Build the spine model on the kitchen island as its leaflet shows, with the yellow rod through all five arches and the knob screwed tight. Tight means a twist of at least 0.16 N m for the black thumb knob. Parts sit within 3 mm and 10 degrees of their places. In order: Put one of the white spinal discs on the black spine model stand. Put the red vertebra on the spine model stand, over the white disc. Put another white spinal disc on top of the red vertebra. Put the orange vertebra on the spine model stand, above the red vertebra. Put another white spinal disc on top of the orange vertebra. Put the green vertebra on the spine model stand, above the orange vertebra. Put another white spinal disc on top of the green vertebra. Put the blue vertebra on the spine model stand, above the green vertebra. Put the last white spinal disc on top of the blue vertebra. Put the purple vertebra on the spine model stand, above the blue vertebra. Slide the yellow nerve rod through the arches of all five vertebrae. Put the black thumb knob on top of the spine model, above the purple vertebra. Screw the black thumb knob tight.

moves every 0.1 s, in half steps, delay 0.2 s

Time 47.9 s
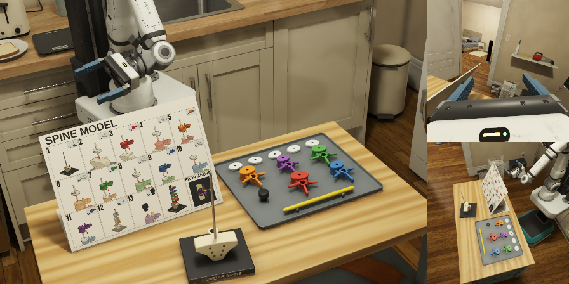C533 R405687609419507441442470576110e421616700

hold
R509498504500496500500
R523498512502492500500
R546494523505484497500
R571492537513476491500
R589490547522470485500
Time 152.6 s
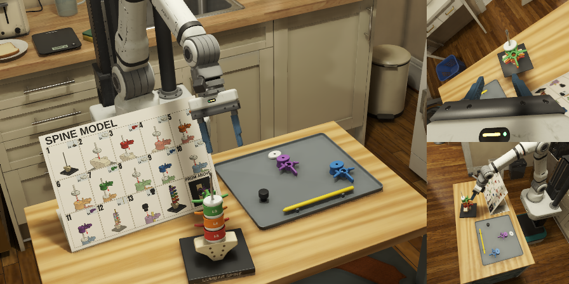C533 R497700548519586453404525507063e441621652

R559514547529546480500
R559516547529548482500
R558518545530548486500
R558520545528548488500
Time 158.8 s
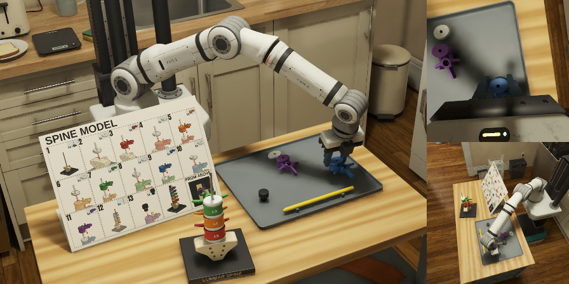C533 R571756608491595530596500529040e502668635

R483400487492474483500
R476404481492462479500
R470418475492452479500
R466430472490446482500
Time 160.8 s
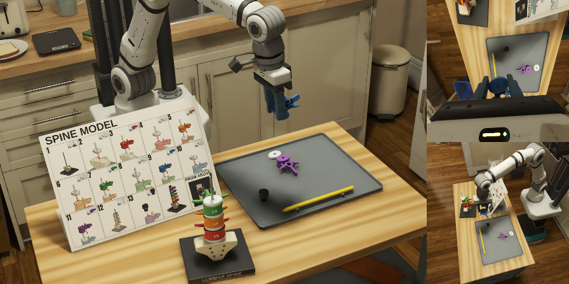C533 R525694572509599492458512590040e458628645

R431474434482444510500
R433478432482446512500
R433482430482446512500
R435486430483446516500
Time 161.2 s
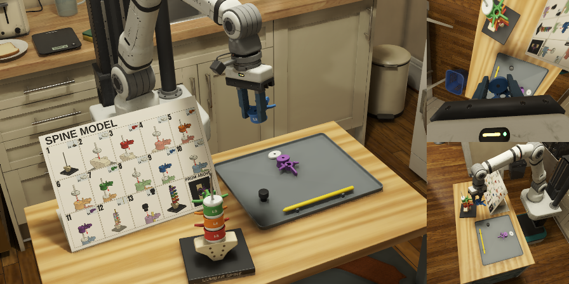C533 R511689559508598483426518565040e452626644

R436492427483446518500
R442500424486446519500
R443506422488448519500
R449516421489456518500
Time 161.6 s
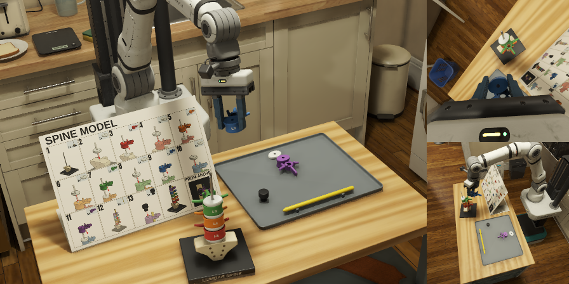C533 R498686544505596474406513531040e449627641

R459524421491466516500
R474528434494478511500
R486524454497490507500
R495516475
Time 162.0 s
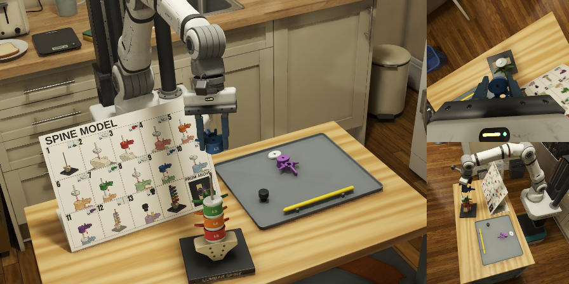C533 R488690528501595469400502502040e448631632

R499510486
R499504494500500500500
hold
hold
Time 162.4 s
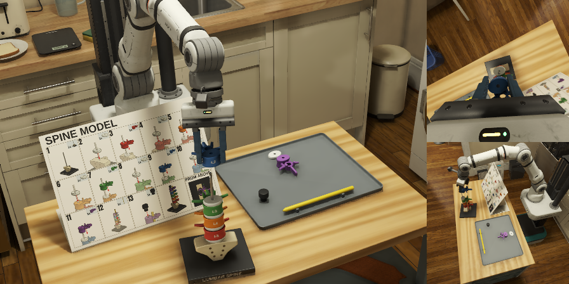C533 R487693523500595469400500500040e449634627

R500500500
hold
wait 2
R497500486500502500500
R496502472500506500500
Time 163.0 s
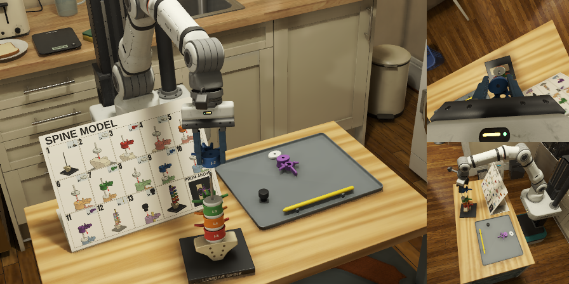C533 R487693523500595469400500500040e449634626

R496508468
R498510478500504500500
R500512490
R499512496
